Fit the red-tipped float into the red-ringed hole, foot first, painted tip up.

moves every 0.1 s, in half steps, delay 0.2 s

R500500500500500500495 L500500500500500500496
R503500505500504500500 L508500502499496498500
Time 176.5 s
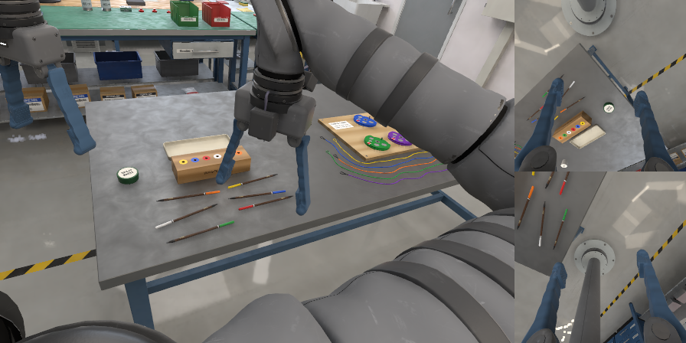C536 R508582345500600500591500459124e569539292 L423573357500600500409500541124e339508354

R508500514500508500485 L521500509496490497489
R515500528500516500500 L540500515494480494500
R520500541500522500473 L557500522492470493491
R526500552500528500500 L571502526491462491500
R529502559500532500461 L580504530490458490491
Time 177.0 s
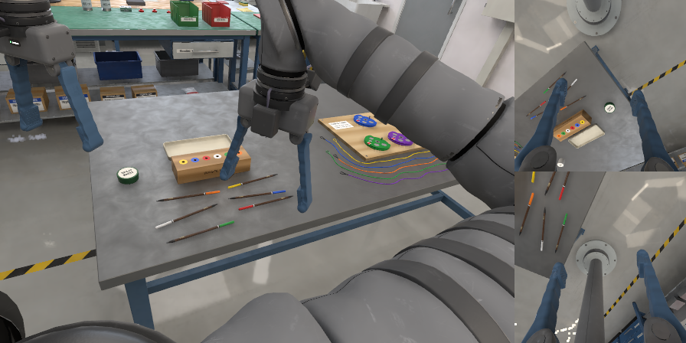C536 R509582347500600500589500454124e569539293 L427573359502600498406503534108e341508355

R531504563502534499500 L586506533489454488500
R530508561502534499476 L586510533488454486491
R530510561502534499500 L586514533488454486500
R530512561502536499488 L585516532490454485492
R530514561502536499500 L583518533491454487500
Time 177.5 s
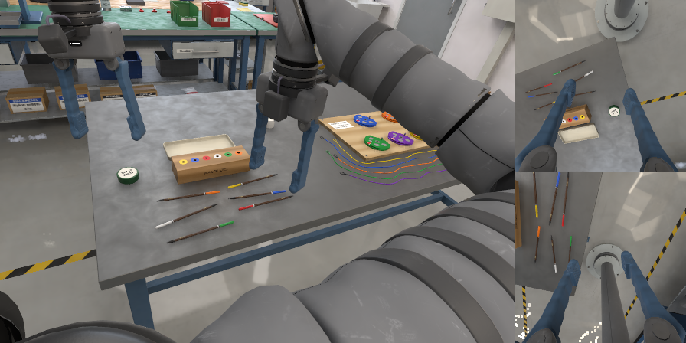C536 R515583360500600500576500435074e566539297 L444574366511599492401511502086e352513360

R530518561502536499489 L583522533491452487491
R529520559500534500500 L581524532489452488500
R528522557500534500488e481518528 L581526532488454486491
R528522557502534499500 L578528531490454485500
R527524556502536499488 L575530530490454485491
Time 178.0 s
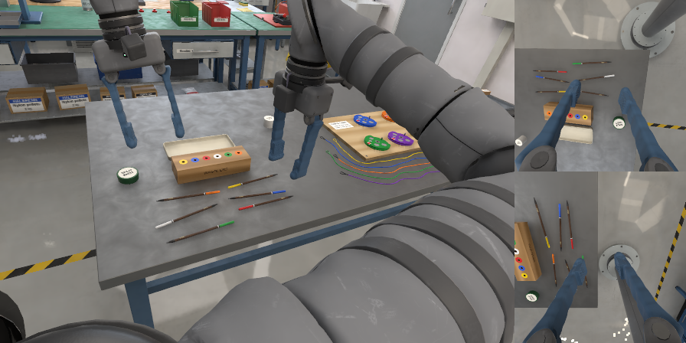C536 R521586373500600499556500417046e563540303 L461578373523597489407518467064e363521364

R527528554502536499500 L574534528488454486500
R527530554502536499489 L572534529488452486491
R526532552502534499500 L570536528489452488500
R525532550502534499491 L567538528491452487492
R523532547502534499500 L567540528491454487500
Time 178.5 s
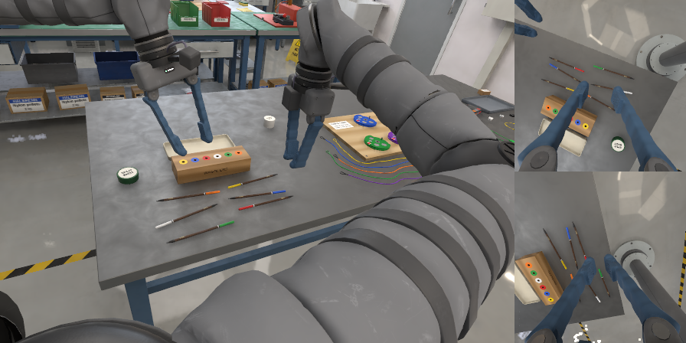C536 R527592385500600499533500405016e559544309 L477585379535593491426522437042e372530365

R524534544502536499495 L564540527490454485496
R523538542502536499500 L562540526490454485500
R523538542502536499500 L558542523488454486500
R519540540502534499500 L555544523489452488500
R518540538502534499500 L553546524489452488500
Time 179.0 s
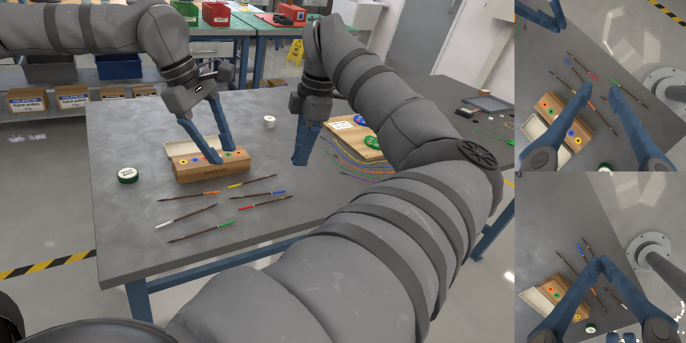C536 R532599394500600500507500400000e554547315 L491593385546589497454521414030e380540366

R517542536502534499500 L550546521489452488500
R516542534502536499500 L547546520491454487500
R514544531500536500500 L544546519491454487500
R515544528500536500500 L542546519491454487500
R513546525501534497500 L539548518488454486500e523552488
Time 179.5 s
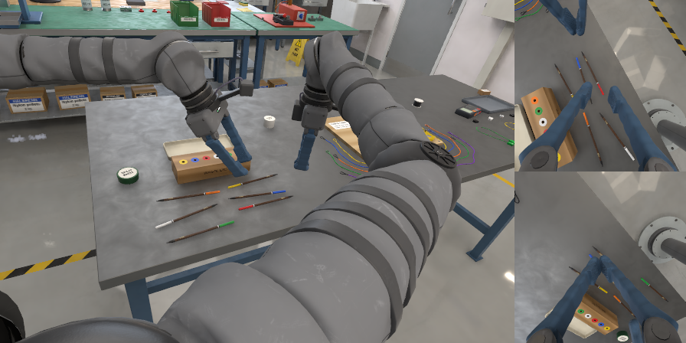C536 R535608402500600500482500402000e548552320 L501603390553585507488516402030e386549365

R511548521501534497500 L534546518488452486500e520552487
R509548518502534499500e482512512 L531548515489452488500
R508548516502536499500e483510511 L527548513489452488500
R507546512502532499500 L522544511490456490500
R503542510502526499500 L516540509492462489500
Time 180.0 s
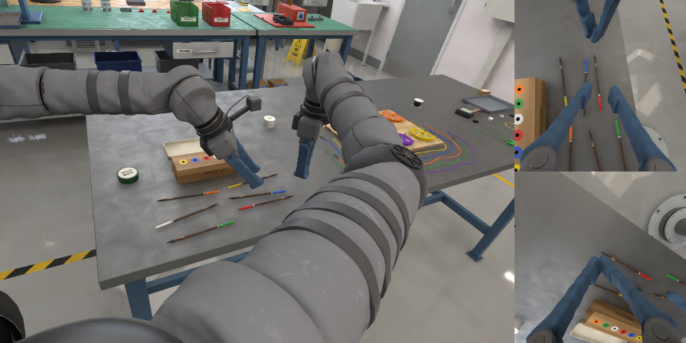C536 R538618407500600499457499410000e542556324 L509613394556581518523507403030e391559362

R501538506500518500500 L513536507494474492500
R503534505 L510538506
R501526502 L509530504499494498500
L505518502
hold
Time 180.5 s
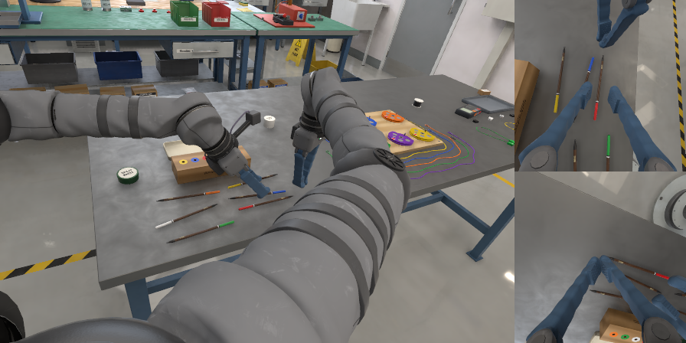C536 R539626409500600499444499417000e539559326 L512621396556579526543499410030e394567359

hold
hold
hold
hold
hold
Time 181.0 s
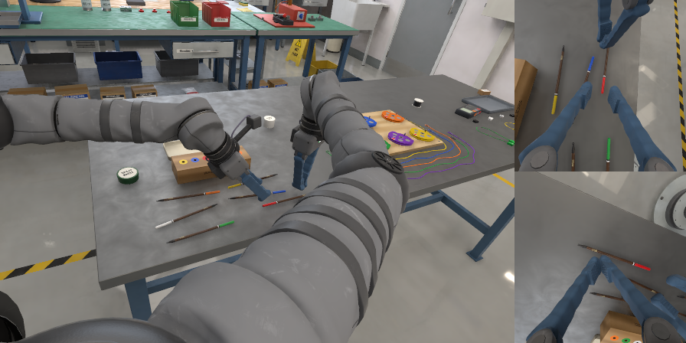C536 R539627409500600500444500417000e539560326 L513623396556579527544500410030e395568359

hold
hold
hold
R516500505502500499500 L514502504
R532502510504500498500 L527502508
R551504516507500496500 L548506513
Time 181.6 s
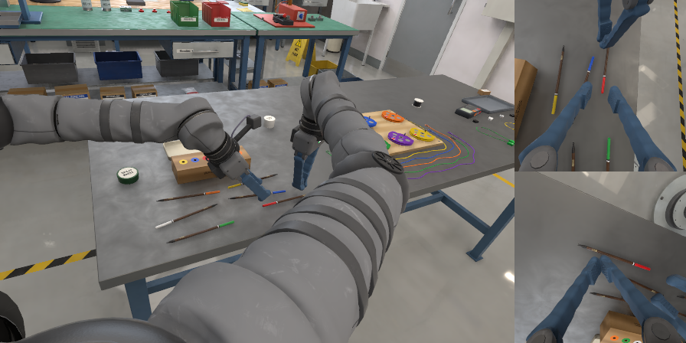C536 R539627409500600500444500417000e539560326 L513623396556579527544500410030e395568359

R562510519508500494500 L557510517500500500497
R560516518510500493500 L560518518
R549524515510500493500 L557526517
R532526508 L543532513502500499500
R518524504 L527536508
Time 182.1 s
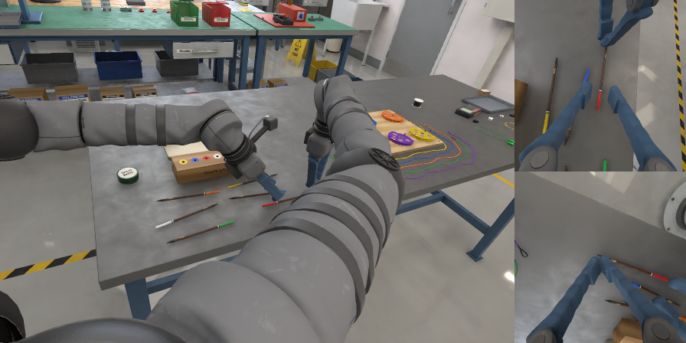C536 R549629412503600504444506418000e538560327 L523625399556579526543499410030e407568354

R506518503 L514532504
R501514502502500499500 L505526502
R500512500 L503514501
R502512499
hold
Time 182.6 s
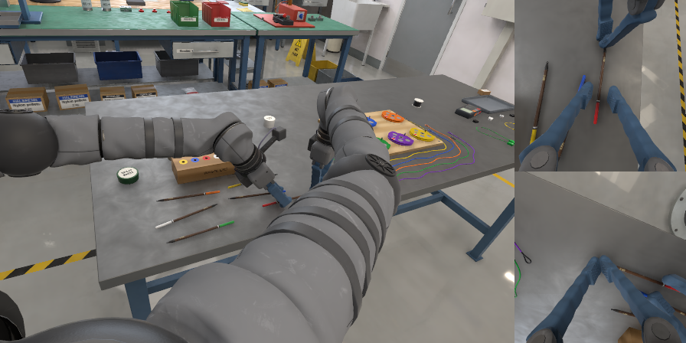C536 R552634413505600507444508418000e538562326 L528631400556579526543499410027e416570348

R500506500
hold
hold
hold
L500500500500500500473
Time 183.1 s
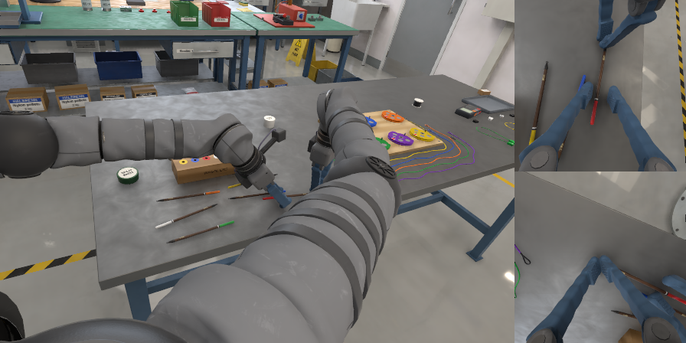C536 R552634413505600507444509418000e538562326 L528632400556579527543500410027e416570348

hold
hold
hold
hold
hold
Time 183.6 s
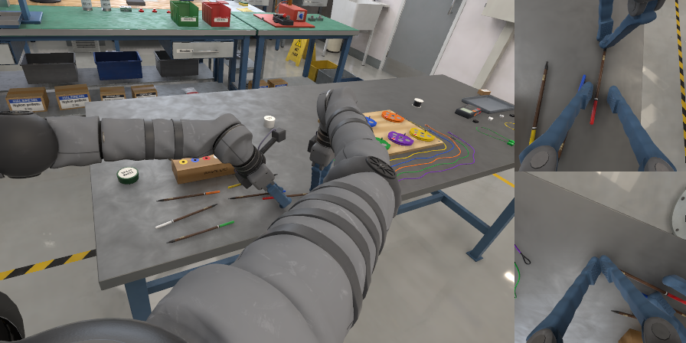C536 R552634413505600507444509418000e538562326 L528632400556579527543500410025e416570348

hold
R500500500
R500490500
R500478500 L500496500
R500466500 L500488500
R500462500 L500478500
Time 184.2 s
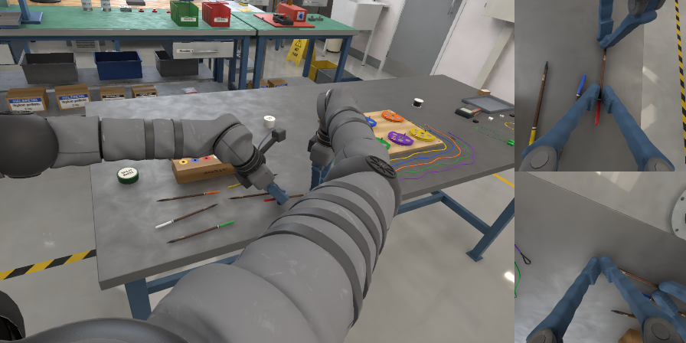C536 R553633413505600507444509418000e538562326 L528632400556579527543500410004e416570348

R500464500 L500468500
R500474500 L500470500
hold
hold
R500498500
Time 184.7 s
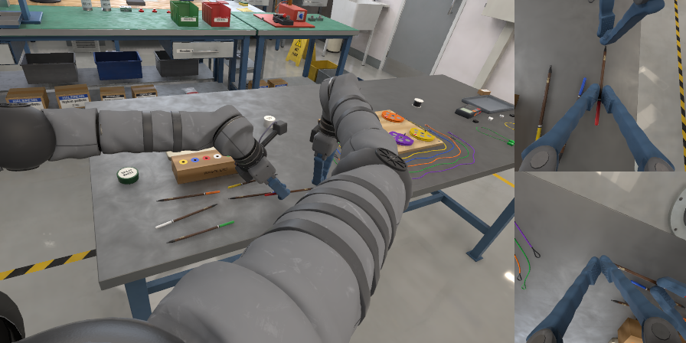C536 R552627413505600507444509418000e540559326 L528627400556579527543500410004e415568350

hold
hold
R508492494 L498490501503506505500
R518484486500500500510 L496480502506510511500
R531472474500500500509 L490466503508518519500
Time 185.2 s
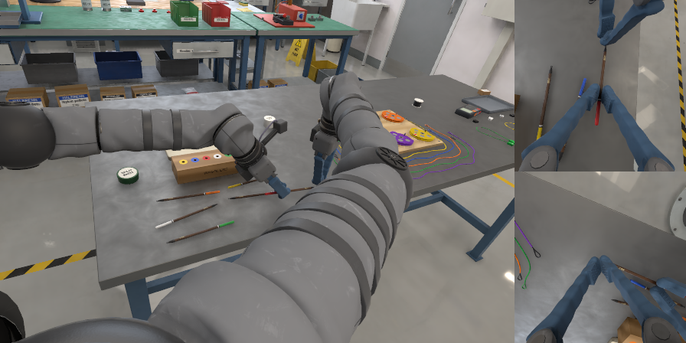C536 R552626413505600507444509418000e540558326 L528626400556579527543500410004e415568350

R539468468500500500540 L485460506511522524500
R541468462500500500540 L478452510513526529500
R539474463500500500540 L474450511514530531500
R532484467500500500540e531500470 L469450514515532533500
R523490476498500501517 L464450517515532533500
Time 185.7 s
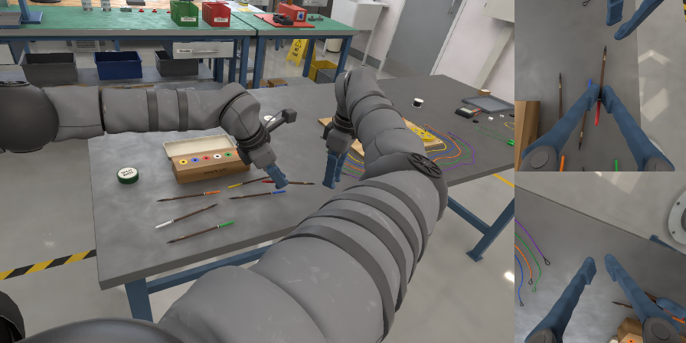C536 R559621408505600508444509418029e547556320 L525619402547584525529512405004e418560350

R514496484 L460454519516532534500
L459454520516532534500
L455458522516532534500
R500500500 L451460524515530533500
L450464525515530533500
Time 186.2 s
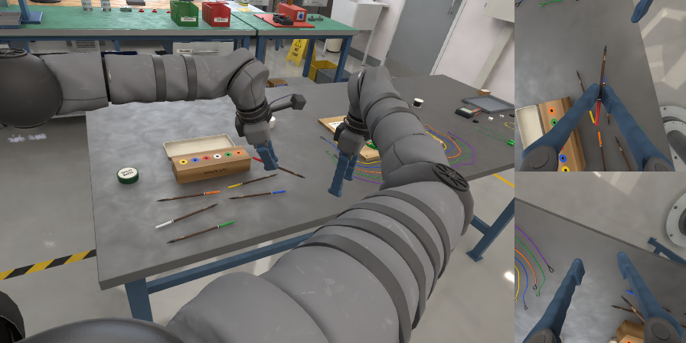C536 R563619403505600507444509418060e552556316 L517609406532591526501527404004e423548348

L449464527515532533500
L447468528516532534500
L447468528516532534500
L447472528516530534500
L447474528515532533500
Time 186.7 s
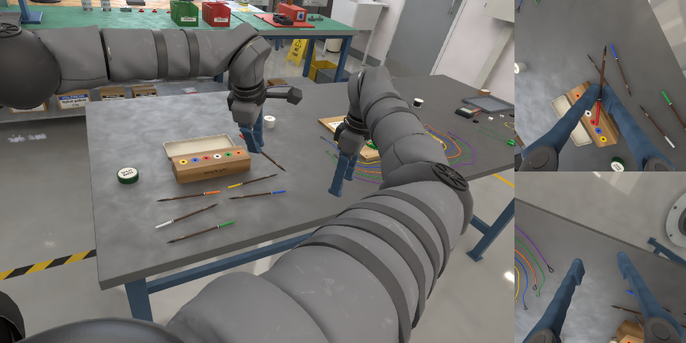C536 R563619403505600507444508418060e551556316 L506601411516594531471534410004e425540347

L444478527515532533500
L444480527515532533500
L446482527515530533500
L449482527517530532500
L451486526515532533500
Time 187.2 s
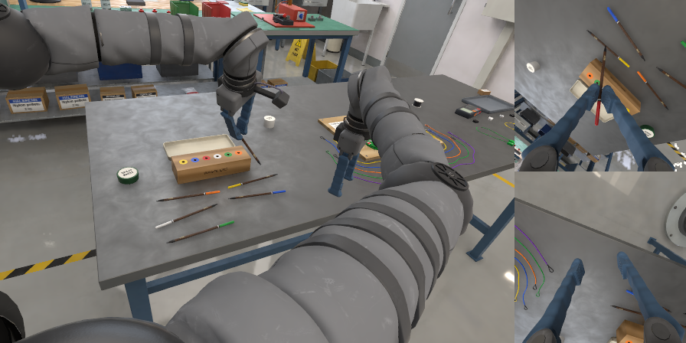C536 R563619403505600507444508418060e551556316 L495596417502592539443534425004e422535348

L452488525516532534500
L455490526516532534500
L459492524517532532500
L460494523515532533500
L463496520515530533500
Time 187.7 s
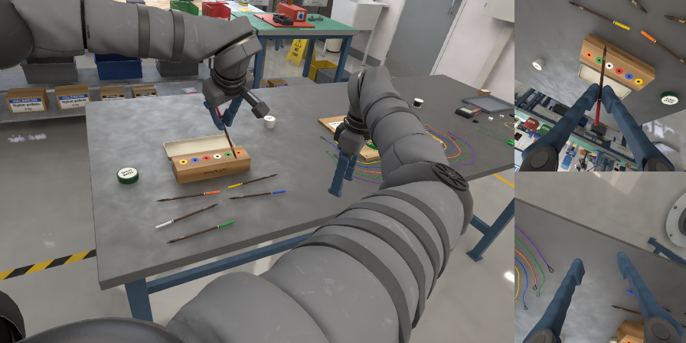C536 R563619403505600507444508418060e551556316 L485593422491585551421525444004e417530351

L468498517515530533500e482490509
L472500515515530533500
L476502515513528529500
L483502511513524525500
L489506508509516518500
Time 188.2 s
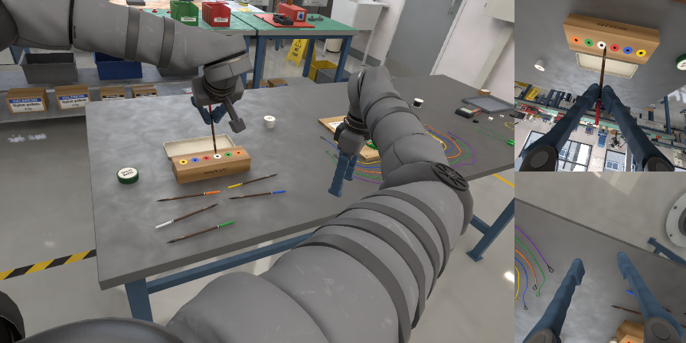C536 R563619403505600507444508418060e551556316 L477593426485576563406509466004e412527353

L489508506506510511500
L493508504
hold
hold
hold
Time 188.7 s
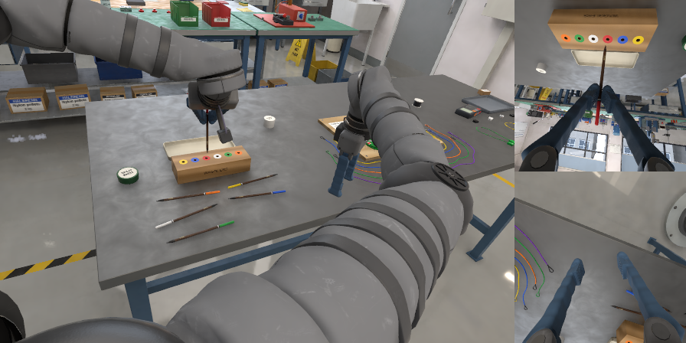C536 R563619403505600507444508418060e551556316 L475594428484571568403500476004e411526354

hold
L499504498
L499508498
L498510496
L498512496
L498512496
L497514499
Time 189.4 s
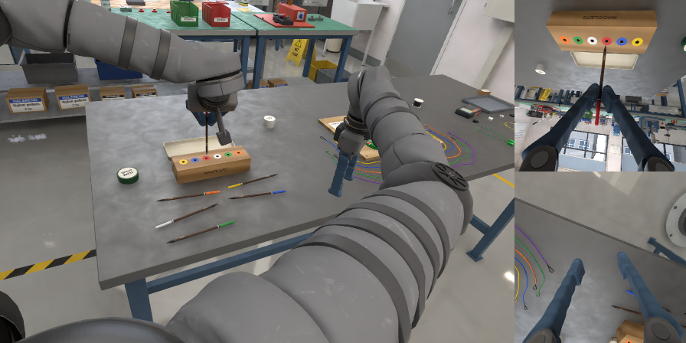C536 R563619403505600507444508418060e551556316 L475595427484571568403500476004e410526354

L498514501
L500516500
L500516500
L502514499
L500514500
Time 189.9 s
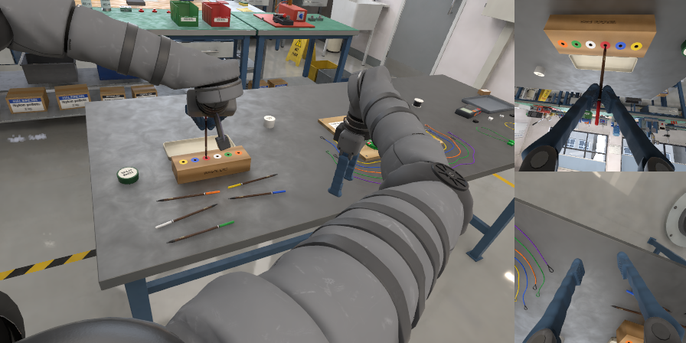C536 R563619403505600507444508418060e551556316 L474598427484571568403500476004e410527354

L500514500
L500514500
L500514500
L500514500
L500514500
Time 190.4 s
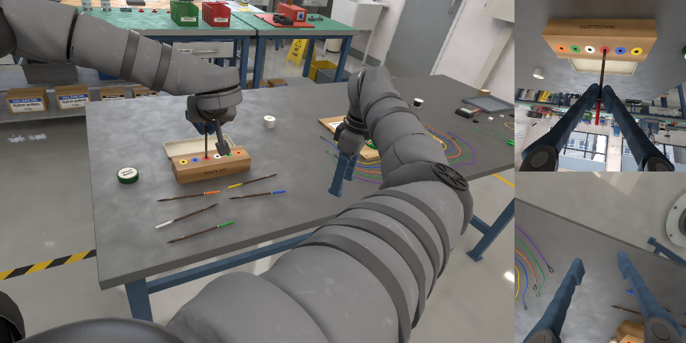C536 R563619403505600507444508418060e551556316 L475601427484571568403501476004e411529355

L500514500
L500516500
L500516500
L500516500
L500514500
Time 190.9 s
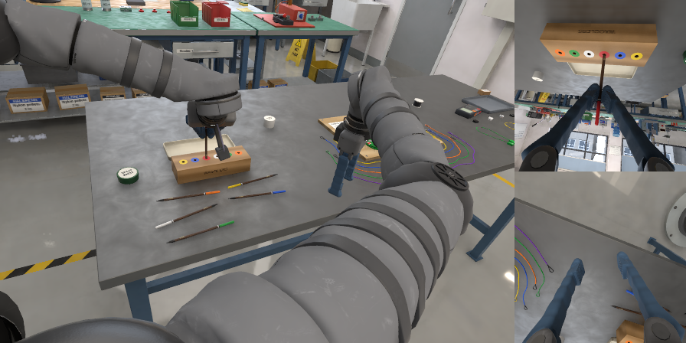C536 R563619403505600507444508418060e551556316 L475604427484571568403500476004e411531355

L500514500
L500514500
L500500500
hold
hold
hold
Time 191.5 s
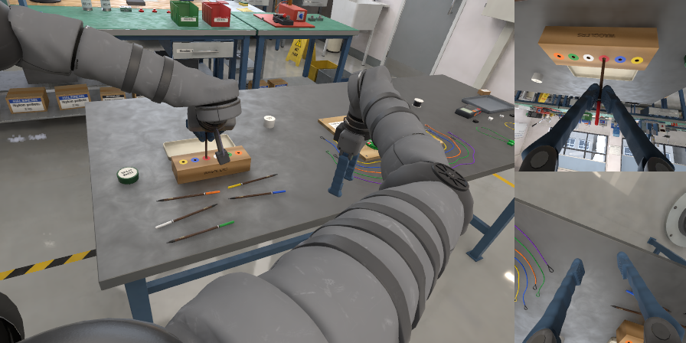C536 R563619403505600507444508418060e551556316 L475606427484571569403501476004e411533355

hold
hold
L500500500500500500528
hold
hold
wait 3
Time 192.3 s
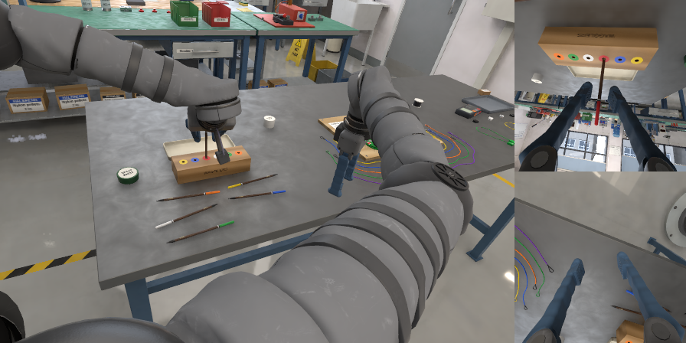C536 R563619403505600507444508418060e551556316 L475606427484571568403501476034e411533355

L500500500501502502507
L502496490
L506490477500500500512
L509478457
L514464441500500500507
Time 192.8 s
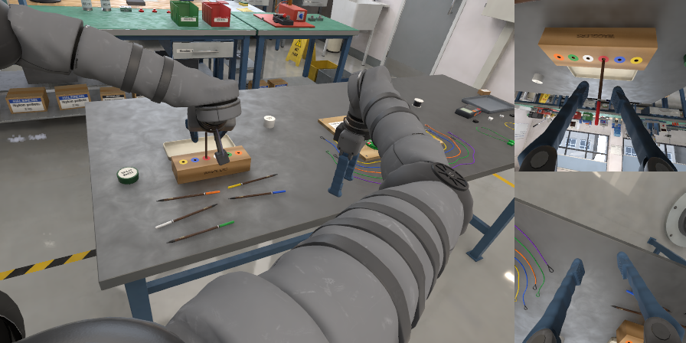C536 R563619403505600507444508418060e551556316 L475606426484571569403500477046e411532355

L516452428
L519440422
L517436425
L515438435
L510448451
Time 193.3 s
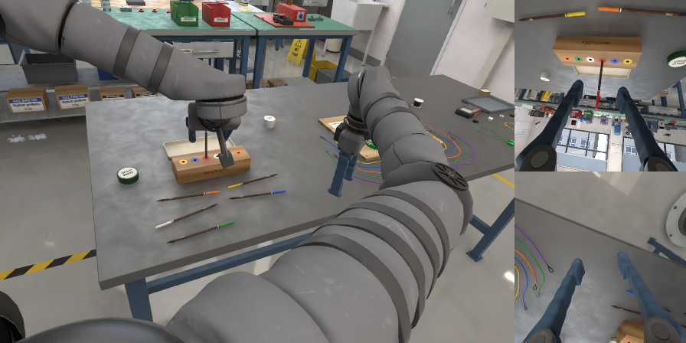C536 R563619403505600507444508418060e551556316 L478597413484571569403500477060e412523353

L508462464
L504476478
L502486490
hold
hold
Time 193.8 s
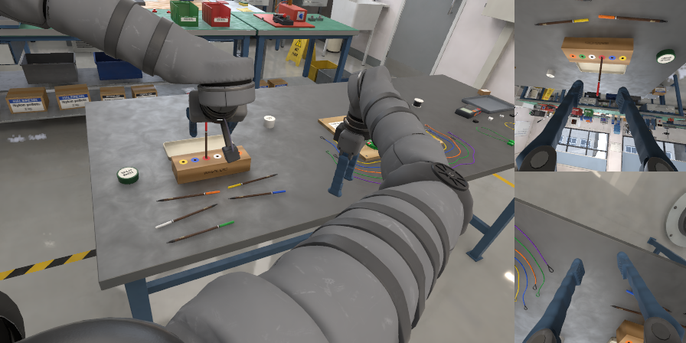C536 R563619403505600507444508418060e551556316 L480588404484571569403500477060e412514349

hold
L500500500
hold
hold
hold
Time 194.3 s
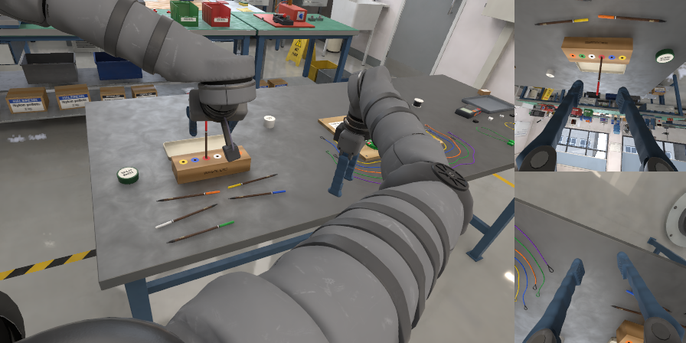C536 R563619403505600507444508418060e551556316 L480588404484571569403500477060e413513349

hold
hold
hold
hold
hold
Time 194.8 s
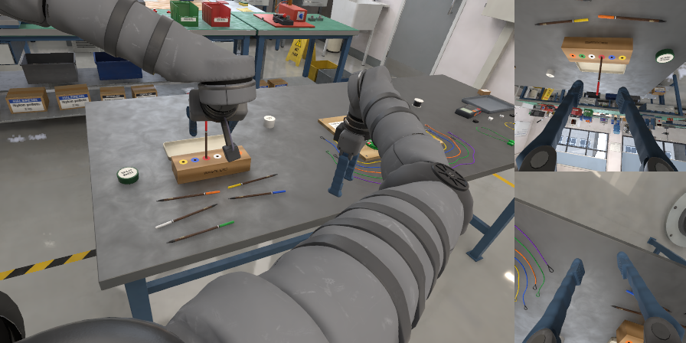C536 R563619403505600507444508418060e551556316 L480588404484571569403500477060e413513349

done
